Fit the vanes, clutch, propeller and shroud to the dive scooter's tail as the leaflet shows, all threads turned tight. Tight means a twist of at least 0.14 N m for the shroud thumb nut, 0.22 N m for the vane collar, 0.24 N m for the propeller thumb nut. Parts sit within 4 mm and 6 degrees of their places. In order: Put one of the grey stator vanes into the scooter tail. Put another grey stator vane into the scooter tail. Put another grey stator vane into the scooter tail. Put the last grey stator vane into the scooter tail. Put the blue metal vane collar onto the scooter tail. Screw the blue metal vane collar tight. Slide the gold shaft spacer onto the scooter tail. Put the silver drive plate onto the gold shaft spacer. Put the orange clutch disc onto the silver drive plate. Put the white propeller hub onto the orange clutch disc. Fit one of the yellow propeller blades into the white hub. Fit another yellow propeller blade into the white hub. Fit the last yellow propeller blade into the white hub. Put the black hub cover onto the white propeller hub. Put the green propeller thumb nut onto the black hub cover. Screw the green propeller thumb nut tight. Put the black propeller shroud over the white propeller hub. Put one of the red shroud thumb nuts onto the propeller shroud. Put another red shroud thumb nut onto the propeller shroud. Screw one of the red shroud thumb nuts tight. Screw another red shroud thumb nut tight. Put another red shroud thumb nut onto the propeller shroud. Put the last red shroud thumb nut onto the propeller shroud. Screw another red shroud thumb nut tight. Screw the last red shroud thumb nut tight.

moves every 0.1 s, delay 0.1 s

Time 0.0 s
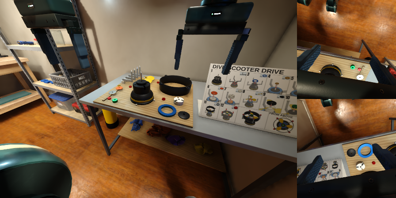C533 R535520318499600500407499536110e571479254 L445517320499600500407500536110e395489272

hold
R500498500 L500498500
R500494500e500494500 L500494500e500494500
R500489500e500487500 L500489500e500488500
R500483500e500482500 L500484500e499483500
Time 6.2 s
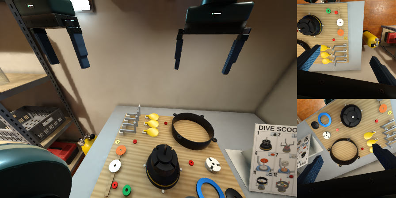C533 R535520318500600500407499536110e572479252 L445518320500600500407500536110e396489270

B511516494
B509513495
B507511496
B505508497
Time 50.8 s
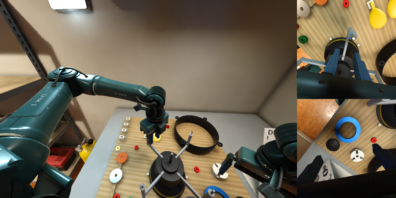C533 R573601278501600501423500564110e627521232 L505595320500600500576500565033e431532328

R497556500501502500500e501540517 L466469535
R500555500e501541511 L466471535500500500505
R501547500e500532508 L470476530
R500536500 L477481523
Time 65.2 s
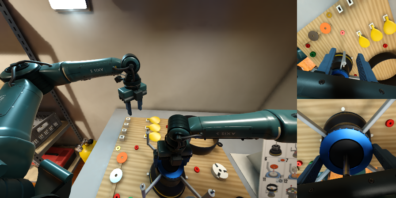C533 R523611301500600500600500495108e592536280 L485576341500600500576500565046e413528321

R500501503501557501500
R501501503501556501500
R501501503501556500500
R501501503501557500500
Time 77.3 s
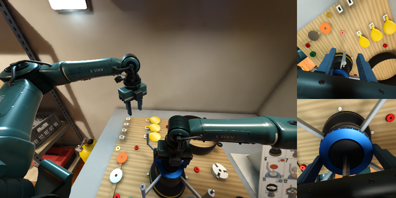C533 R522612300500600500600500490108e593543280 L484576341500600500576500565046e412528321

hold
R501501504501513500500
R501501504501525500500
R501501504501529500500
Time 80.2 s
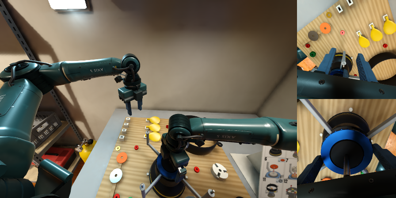C533 R523611301499600500536501407110e594544279 L484576341500600500576500565046e412528321

R500499501500450500500e500495500
R500500501500449500500
R500500500500449500500
R500500499500449500500
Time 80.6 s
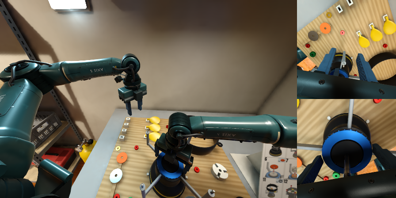C533 R523610301500600500590500457110e593542280 L484576341500600500576500565046e412528321

R500501499500449500500
R500503500500449500500
R500505500500454500500
R500506500500461500500
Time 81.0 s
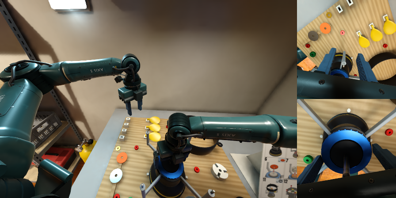C533 R523611301500600500595500533110e593542280 L484576341500600500576500565046e412528321

R501505500500476500500
R501503500500491500492
R501502500
R501502501501504500500
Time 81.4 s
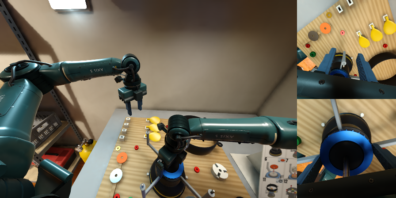C533 R522612301499600500575500566108e593543280 L485576341500600500576500565046e413528321

R501502501501514500500
R501502501500523499492e499499501
R501502501500527499500
R501502501500527500500
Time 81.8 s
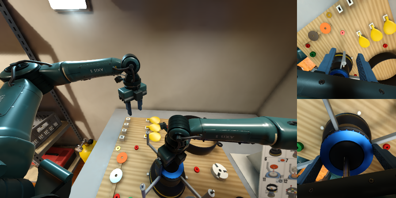C533 R522612301499600500586501551108e593543280 L484576341500600500576500565046e412528321

R501501500500518500500
hold
hold
hold
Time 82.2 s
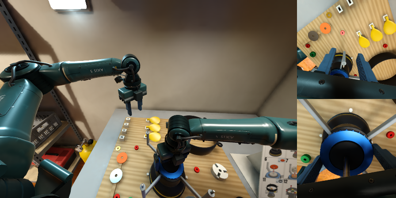C533 R523613301499600500596501528108e593543280 L484576341500600500576500565046e412528321

R501501500500513500500
R501501500500525500500
R501501500500529500500
R500501500500527500500
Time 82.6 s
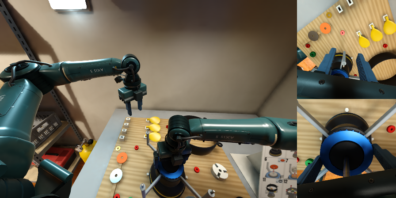C533 R523613301499600500599501510108e593544280 L484576341500600500576500565046e412528321

R500501500500517500500
hold
hold
R500501500500512500500
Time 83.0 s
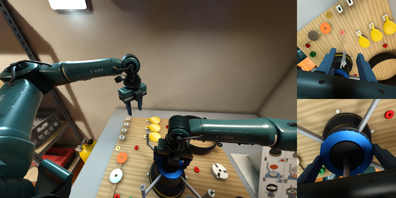C533 R523613301499600500599501485108e593544280 L484576341500600500576500565046e412528321

R500501500500524500500e498498501
R500501500500528500500
R500501500500527500500
R500501500500517500500
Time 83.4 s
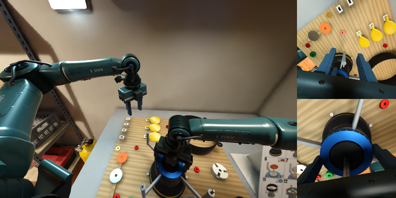C533 R523612301499600500591501458108e593544280 L484576341500600500576500565046e412528321

hold
hold
R500501501500512500500
R500501501500524500500
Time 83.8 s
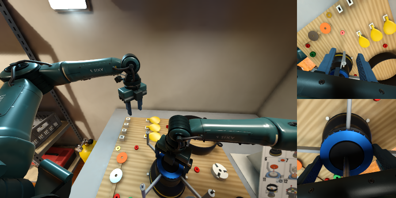C533 R523612301499600501584501445108e594544280 L484576341500600500576500565046e412528321

R499501501500528500500
R499501501500526500500
R499501501500516500500
hold
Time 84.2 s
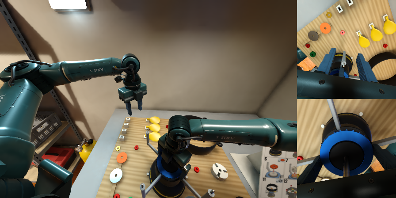C533 R523612301500600501558501418108e594545280 L484576341500600500576500565046e412528321

hold
R499498500500499500510
R498496500500495500500
R498494500500482500500
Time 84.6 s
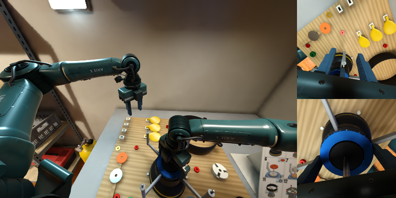C533 R523612301500600501554501416110e594545279 L484576341500600500576500565046e412528321

R499493500500467500500
R500495501500455500500
R500498501500447499500
R500500501500443500500
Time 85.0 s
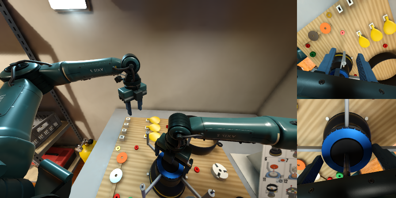C533 R522610301499600500586501449110e593543280 L484576341500600500576500565046e412528321

R500500500500443500500e500495500
R500500500500443500500
R499500500500442500500
R500500500500443500500
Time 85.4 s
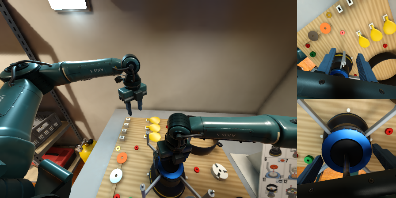C533 R522610301500600500594500533110e593542280 L485576341500600500576500565046e412528321

R500500500500443500500
R500500500500443500500
R500500500500443500500
R500500500500443500500
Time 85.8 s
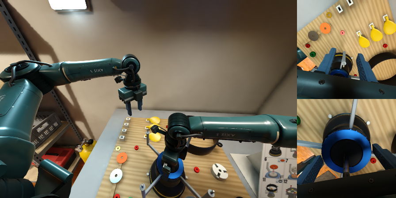C533 R522610301500600500535500593110e593542280 L484576341500600500576500565046e412528321

R501500500500442500500
R501500500500443500500
R500500500500443500500
R500501500500443500500
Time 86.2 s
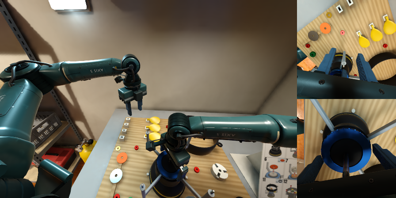C533 R522610301500600500451500587110e593542280 L484576341500600500576500565046e412528321

R500503501500444500500e500497500
R500505501500450500500
R499506500500460500500
R499504500500476500500
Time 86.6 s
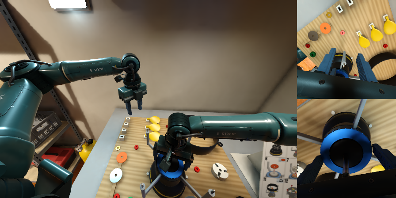C533 R522610301500600500403500523110e593540280 L484575341500600500576500565046e412527321

R500503500500490500492
R500502500500499501500
R499501500500506501500
R499501500500523501500
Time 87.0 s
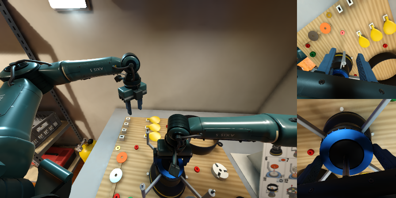C533 R523611301500600500400500501108e592541280 L485575341500600500576500565046e412527321

R499501500500541501492
R499501500500551501500
R499501500500553501500
R499501500500554501500
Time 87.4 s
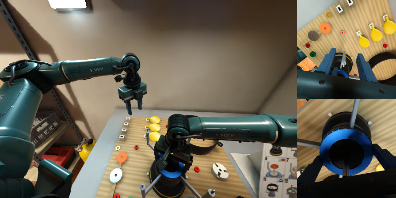C533 R523611301500600500414500552108e593541280 L484575341500600500576500565046e412527321

R498501500501554501500
R498501500501554501500e500500500
R498501500501554501500
R498501501501554501500
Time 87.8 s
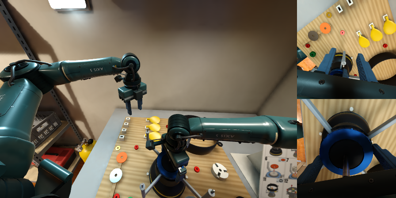C533 R523612301500600500479500598108e593542280 L484575341500600500576500565046e412527321

R498501501501554500500
R498501501501554500500
R498501501501554500500
R498501502501554500500
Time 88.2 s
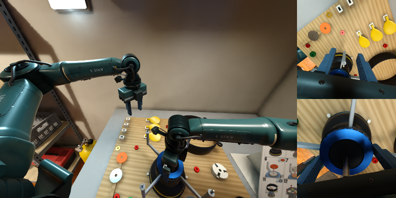C533 R523612301500600499556500583108e593544280 L484576341500600500576500565046e412528321

R498501502501550500500e498500501
R499501502501532500500
hold
R499501502
